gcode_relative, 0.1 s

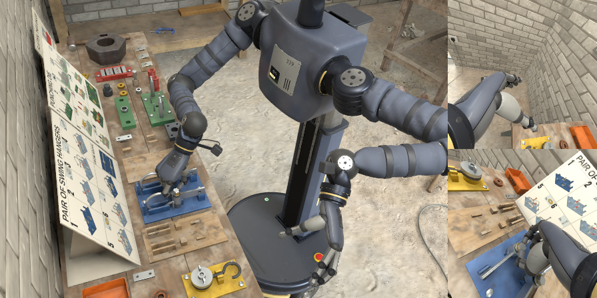R 520 43 59, 0 0 -100, 95 30 0, 5, tips 18 32 106, 18 60 108, 7 45 63, -10 42 56, -22 41 51. L 448 483 247, 78 -13 -61, -4 -99 15, 96, tips 15 12 123, 21 -106 124, 4 -106 125, -13 -107 122, -28 -104 102. Base. Camera 864 797 1025, -41 -60 -69, -84 54 3

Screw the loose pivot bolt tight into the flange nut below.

T1 G91 G1 X0.4 Y-0.7 Z-0.6 A0.0 B0.0 C0.5 S4.0
T1 M100 (thumb) 0.0 -4.0 2.0
T1 M100 (index) -1.0 5.0 2.0
T1 M100 (ring) 1.3 -0.9 -0.5
T1 M100 (little) -0.3 -1.2 0.5
